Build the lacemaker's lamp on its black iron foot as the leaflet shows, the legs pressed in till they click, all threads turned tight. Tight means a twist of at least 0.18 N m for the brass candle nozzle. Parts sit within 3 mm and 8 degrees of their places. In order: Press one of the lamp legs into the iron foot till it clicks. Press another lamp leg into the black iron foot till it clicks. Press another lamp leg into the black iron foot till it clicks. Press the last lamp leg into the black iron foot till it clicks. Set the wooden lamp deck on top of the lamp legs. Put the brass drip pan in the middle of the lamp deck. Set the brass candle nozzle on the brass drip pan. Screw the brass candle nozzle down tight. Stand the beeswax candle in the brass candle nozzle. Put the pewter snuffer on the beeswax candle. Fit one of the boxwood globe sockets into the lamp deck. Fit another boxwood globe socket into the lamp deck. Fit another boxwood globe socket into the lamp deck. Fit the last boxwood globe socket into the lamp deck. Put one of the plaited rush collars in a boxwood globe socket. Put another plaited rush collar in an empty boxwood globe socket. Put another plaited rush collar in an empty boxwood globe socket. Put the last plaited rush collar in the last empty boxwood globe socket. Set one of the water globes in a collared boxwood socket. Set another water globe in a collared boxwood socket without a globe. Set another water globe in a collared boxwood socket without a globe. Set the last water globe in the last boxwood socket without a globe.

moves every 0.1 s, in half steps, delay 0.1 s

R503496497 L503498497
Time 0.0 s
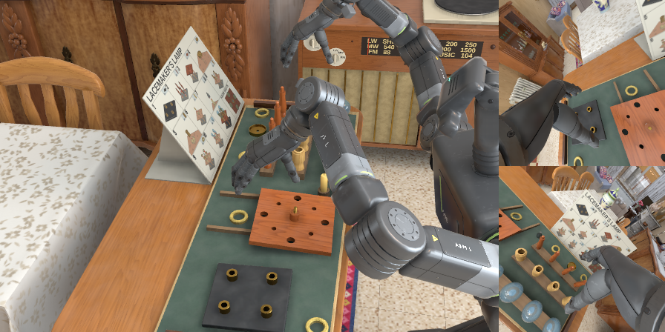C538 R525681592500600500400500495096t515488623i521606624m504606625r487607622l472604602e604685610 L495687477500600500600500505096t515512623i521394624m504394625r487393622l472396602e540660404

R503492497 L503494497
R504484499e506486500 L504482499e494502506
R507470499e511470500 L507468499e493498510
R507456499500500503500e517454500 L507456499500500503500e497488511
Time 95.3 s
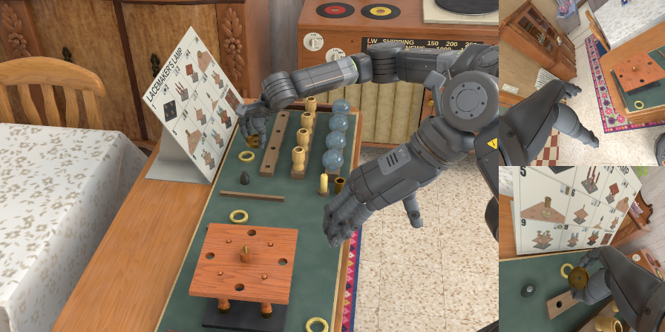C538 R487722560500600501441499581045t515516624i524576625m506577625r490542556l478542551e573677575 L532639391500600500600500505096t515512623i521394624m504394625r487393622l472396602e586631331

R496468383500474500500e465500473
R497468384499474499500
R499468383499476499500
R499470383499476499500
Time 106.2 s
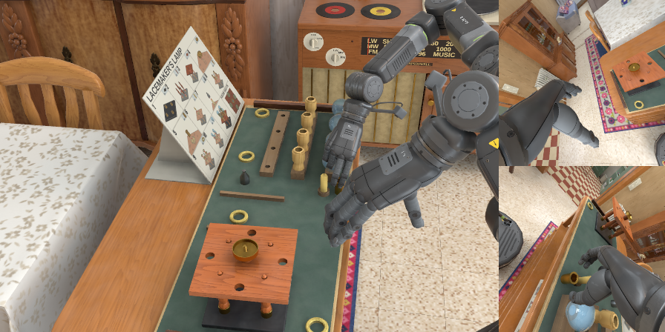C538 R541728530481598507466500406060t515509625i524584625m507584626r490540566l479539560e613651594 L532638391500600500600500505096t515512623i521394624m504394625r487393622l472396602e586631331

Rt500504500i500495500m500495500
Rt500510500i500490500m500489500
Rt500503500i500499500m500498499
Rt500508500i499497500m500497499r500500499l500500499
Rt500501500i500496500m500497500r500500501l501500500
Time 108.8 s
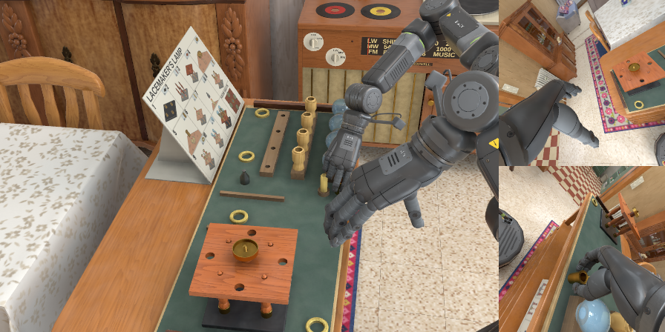C538 R541735529481598507466500406024t515526624i524565625m507565625r490540566l479539560e610655593 L532638391500600500600500505096t515512623i521394624m504394625r487393622l472396602e586631331

Rt500505499i499499500m500497499l500500499
Rt501512498i499497499m500494498r500500497l501500498
Rt501509498i499498499m500496499l501500497
Rt501508498m499496499r500500497
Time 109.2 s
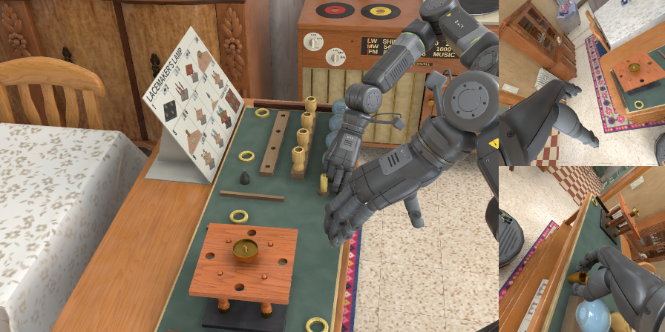C538 R541735530481598507466500406022t515527624i524564625m507564625r490540565l479539559e610655593 L532638391500600500600500505096t515512623i521394624m504394625r487393622l472396602e586631331

Rt501509498i499496499m499495499r500500497l501500497
Rt501511498i499495499m499494498r500500497
Rr500500497l501500498
Rt500512497i499494498r500500497l500500498
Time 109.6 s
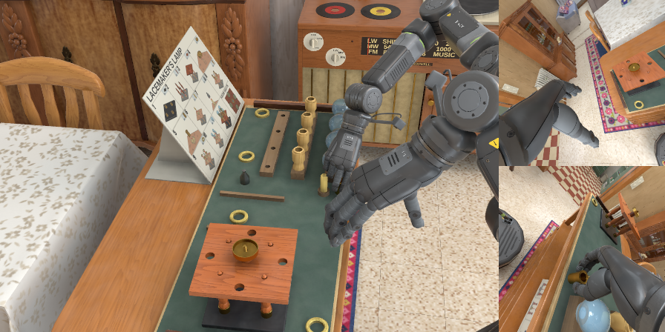C538 R541735530481598507466500406021t515528624i523564625m506564625r490540561l480539555e610655593 L532638391500600500600500505096t515512623i521394624m504394625r487393622l472396602e586631331

R500498500m500494498l500500498
R500484500r500501497l500501498
R500464500
R492438489499498501500
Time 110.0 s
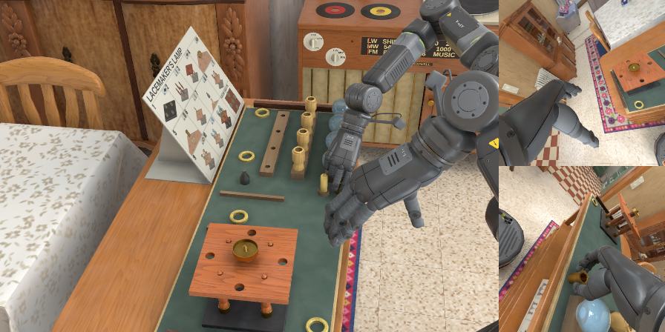C538 R541734530481598507466500406021t515528624i523564625m506564625r491540558l479540553e611653594 L532638391500600500600500505096t515512623i521394624m504394625r487393622l472396602e586631331

R483420475500496500500t501512497r499501499l500501499
R466424449500488500500t501514496i500493498m500492497
R449440426500482500500t501516496
R438456412500480500500t501517495i499492498m500491496r500501499l500501499e402562479
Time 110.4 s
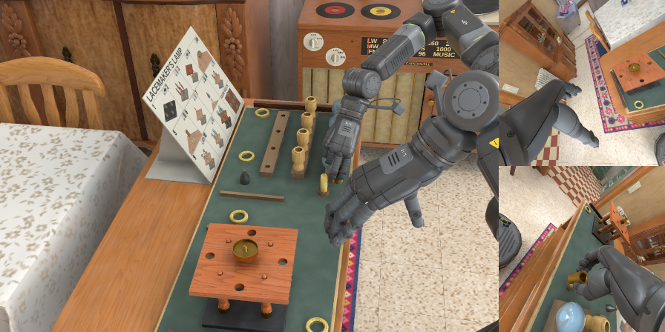C538 R537720523480598506471500404020t515528624i524563625m506564625r490541557l479541552e606657593 L533638391500600500600500505096t515512623i521394624m504394625r487393622l472396602e586631331

R435460409500480500500e390556466
R437462408500480500500r500501499e388548456
R438462407500480500500e387542446
R438462407499480501500e390532438
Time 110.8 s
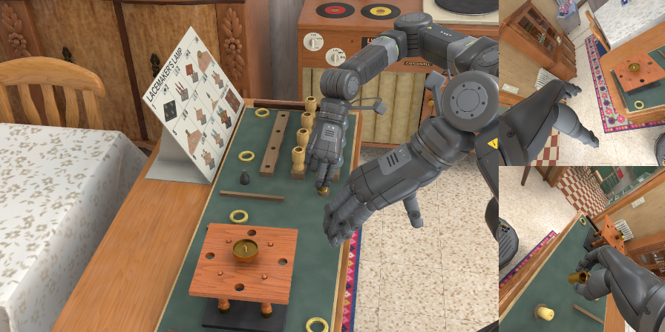C538 R525713506480598503484500401020t514528624i524563625m506564625r490542556l478542551e584667584 L532638391500600500600500505096t515512623i521394624m504394625r487393622l472396602e586631331

R438462409500478503500e394522430
R439462408500478503500e400510425
R439462408500480500500e403504416
R439462408500480500500
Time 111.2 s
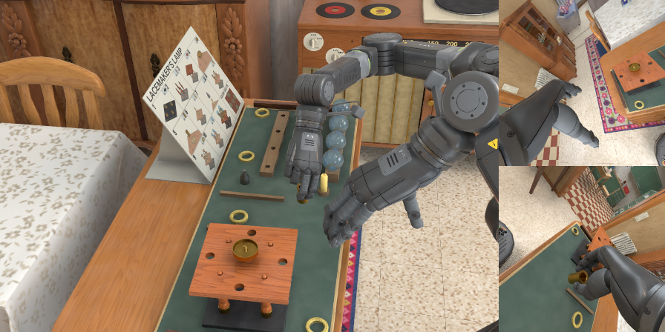C538 R512706488479598500499500400020t514528624i524563625m506564625r490542556l478542551e564670570 L532638391500600500600500505096t515512623i521394624m504394625r487393622l472396602e586631331

R438460409500480500500
R439460411499480501500
R439460411499480501500
R439462411500480503500
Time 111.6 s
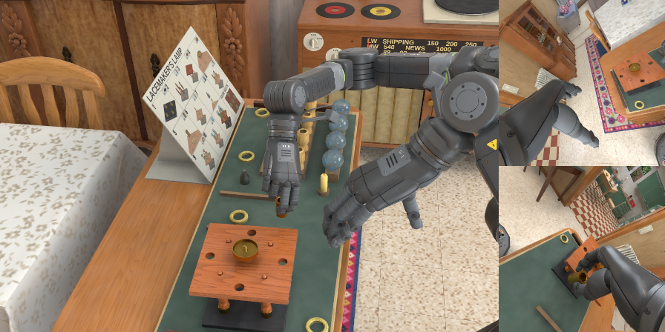C538 R500699469480598497513500401020t514528624i524563625m506564625r490542556l478542551e548668551 L532639390500600500600500505096t515512623i521394624m504394625r487393622l472396602e586631331

R441460409500480503500
R442464414500480503500
R445468419499480501500
R459488442499486501500
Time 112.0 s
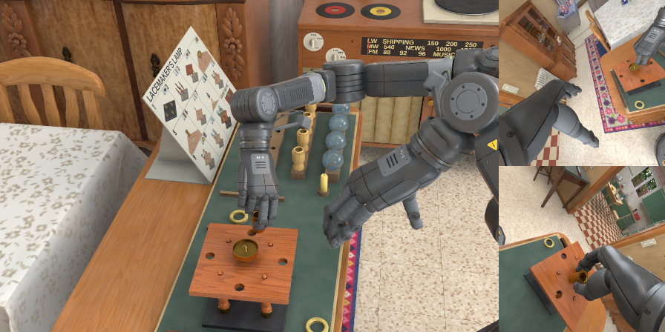C538 R488692452480598494526500404020t514528624i524563625m506564625r490542556l478542551e539663527 L532639390500600500600500505096t515512623i521394624m504394625r487393622l472396602e586631331

R479508467
R492516491
hold
hold
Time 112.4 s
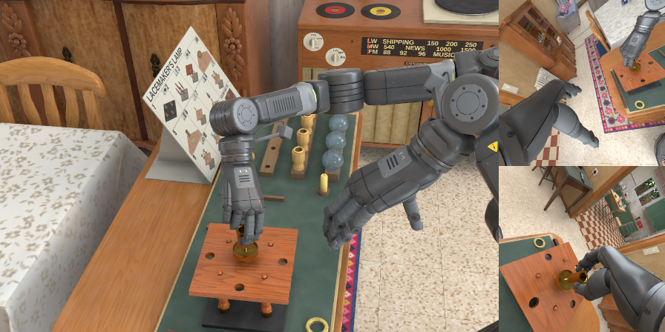C538 R483693445480598493531499405020t514528624i524563625m506564625r490542556l478542551e538662521 L532639390500600500600500505096t515512623i521394624m504394625r487393622l472396602e586631331

hold
hold
hold
hold
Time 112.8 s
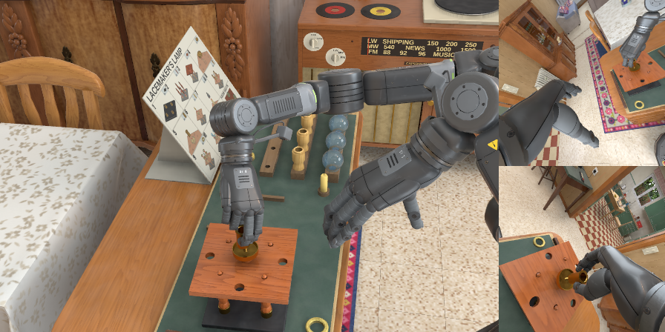C538 R483693445480598493531499405020t514528624i524563625m506564625r490542556l478542551e538662521 L532639390500600500600500505096t515512623i521394624m504394625r487393622l472396602e586631331

R506498506
hold
hold
R504496501
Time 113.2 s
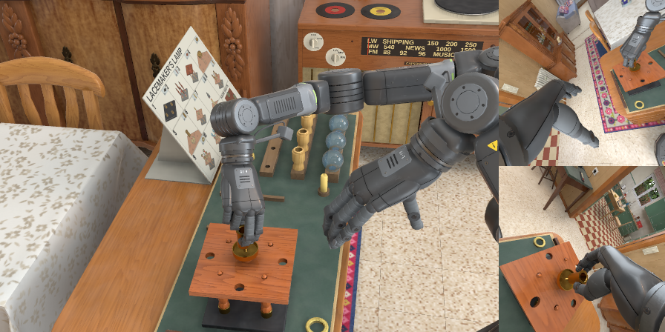C538 R483694446480598493531499405020t514528624i524563625m506564625r490542556l478542551e538663521 L532639390500600500600500505096t515512623i521394624m504394625r487393622l472396602e586631331

hold
hold
R501500504500500497500
R501504504501500496500
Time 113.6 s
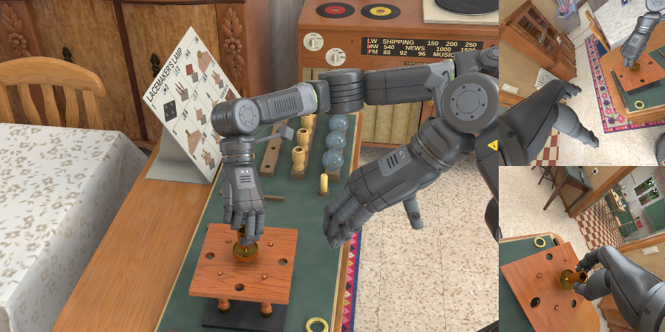C538 R483693445480598493531499405020t514528624i524563625m506564625r490542556l478542551e538663521 L532639390500600500600500505096t515512623i521394624m504394625r487393622l472396602e586631331

hold
R503500503
hold
hold
R503502503
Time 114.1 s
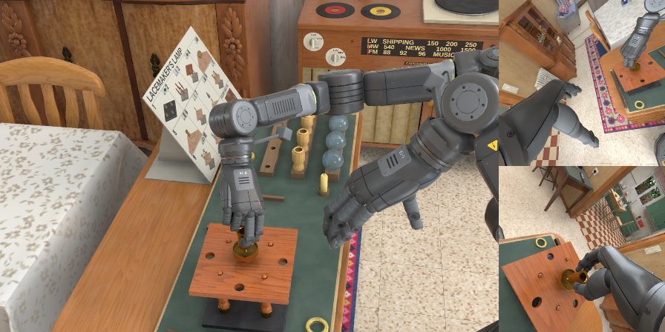C538 R483694446482598494531500405020t514528624i524563625m506564625r490542556l478542551e538663521 L532639390500600500600500505096t515512623i521394624m504394625r487393622l472396602e586631331

R501506501
R501512501
R501512501t503516496i499493498r500501500e500500500
R503508503
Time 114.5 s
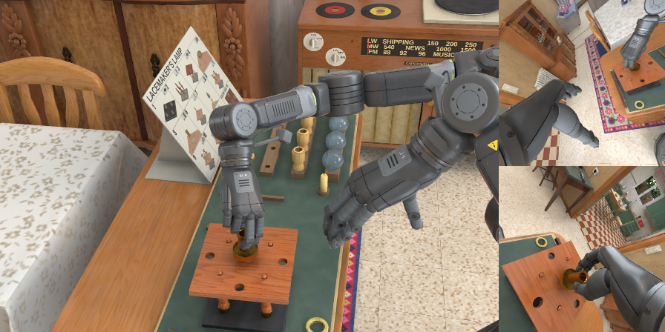C538 R483697446482598494531500405020t514528624i524563625m506563625r490542556l478542551e538664521 L532639390500600500600500505096t515512623i521394624m504394625r487393622l472396602e586631331

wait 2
Rt502513497i499495499m500494498
Rt501504499i500498499m500498499
Rt500499500i500501500m500501500
Rt500499500m500501500
Rt500498500i500502500m500502500
Rt500498500i500503500m500502500
Rt501496500i500505500m500505500r500499501l500499501
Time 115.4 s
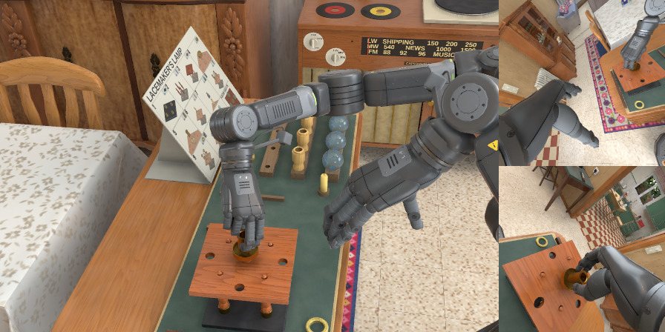C538 R483697446482598494531500405025t514525625i524565625m506566625r490543556l478542551e538663521 L532639390500600500600500505096t515512623i521394624m504394625r487393622l472396602e586631331

Rt501497500m500504500r500500503
Rt501499500i500503500r500499504l500498505
Rr500497505l500499504
R501498501500500497500r500498506l501498504
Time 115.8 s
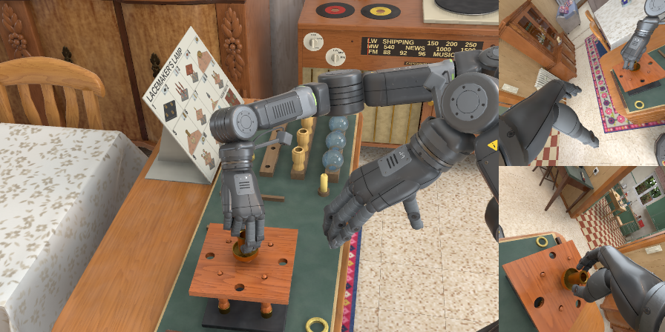C538 R483697446482598494531500405032t515523625i524569625m506570625r490542560l478540554e538663521 L532639390500600500600500505096t515512623i521394624m504394625r487393622l472396602e586631331

R500498503501502493500r500499505l501499504
R499496501504504487500l501500504
R499496501506506483500r500500502
R499498501507506482500
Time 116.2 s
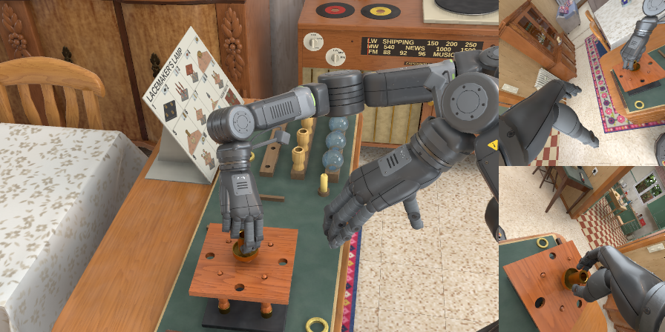C538 R483697446487599496529500404032t515523625i524570625m506570625r490540565l479539559e537662517 L532639390500600500600500505096t515512623i521394624m504394625r487393622l472396602e586631331

R499498501507506482500
R499496501506506483500
hold
hold
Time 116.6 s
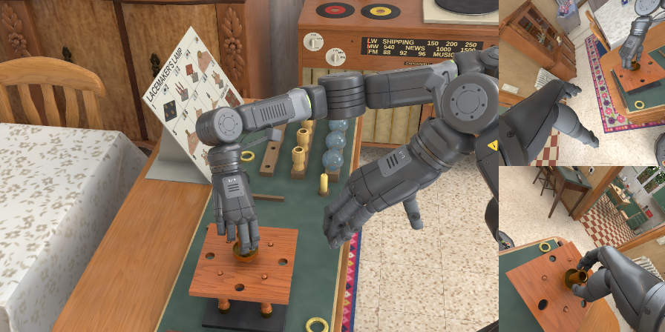C538 R483697446500600500525500403032t515523625i524570625m506570625r490540566l479539560e537659510 L532639390500600500600500505096t515512623i521394624m504394625r487393622l472396602e586631331

R503498503500500500500
hold
hold
Rt500506500i500496500m500495500
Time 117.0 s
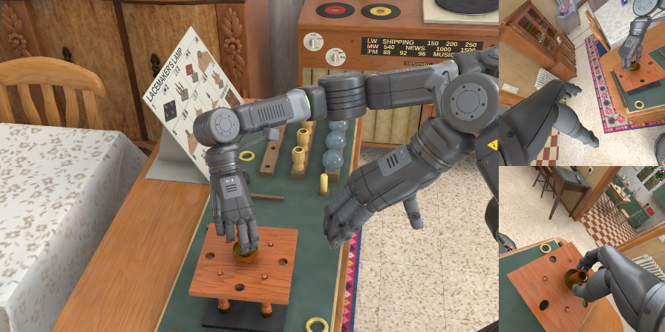C538 R483697446500600500525500403032t515523625i524570625m506570625r490540566l479539560e537659510 L532639390500600500600500505096t515512623i521394624m504394625r487393622l472396602e586631331

hold
Ri500496500
Rt500501500i500496500m500495500
Ri500496500m500495500
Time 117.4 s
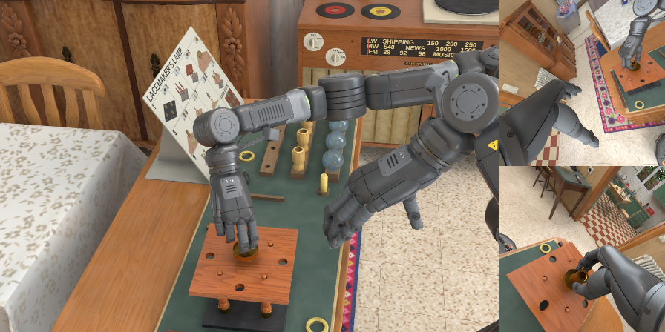C538 R483697446500600500525500403023t515527625i524565625m506565626r490540566l479539560e537659510 L532639390500600500600500505096t515512623i521394624m504394625r487393622l472396602e586631331

Ri500496500m501500500
Rt500505499i499499500m500498499
R501498504t501512497i499497499m500496498r500501498l500500498
Rt501517495i499495498m499492497r500500497
Rt501513496i499495498m500493497l501500497
Rt501512497i499494498r500500497
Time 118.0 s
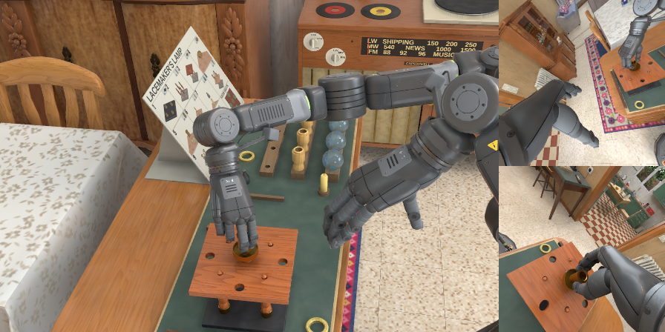C538 R483697446500600500525500403020t515529624i524564625m506564625r490540564l479539558e537659510 L532639390500600500600500505096t515512623i521394624m504394625r487393622l472396602e586631331

Rr500500497l501501498
Rr500500497l500500498
hold
R503496503500510500500r500500497l500500498
R503496503500526500500
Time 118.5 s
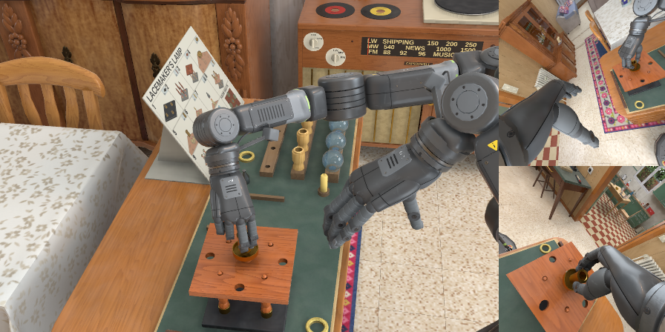C538 R483697446500600500525500403020t515529624i524564625m507564625r490540560l479540555e537659510 L532639390500600500600500505096t515512623i521394624m504394625r487393622l472396602e586631331

R503498503500548500500
R503498503500570500500r500501498l500501498
R503498503500586500500e510504581
R503496503499594501500t501513497m499493498
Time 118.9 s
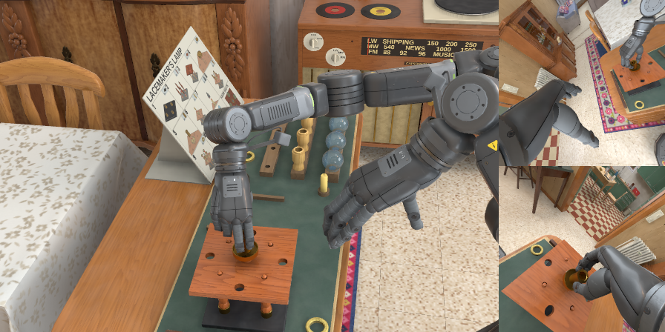C538 R483697446500600501489501401020t515529624i524564625m507564625r491540558l479540552e538662524 L532639390500600500600500505096t515512623i521394624m504394625r487393622l472396602e586631331

R503498503499598501500t502515496i499493498m499492497r499501499l500501499
R501498501500598500500t502516495m499491497e506490525
R501498501500600500500t502517495i499492498m500490496r499501499
R501498501500606500500r500502499
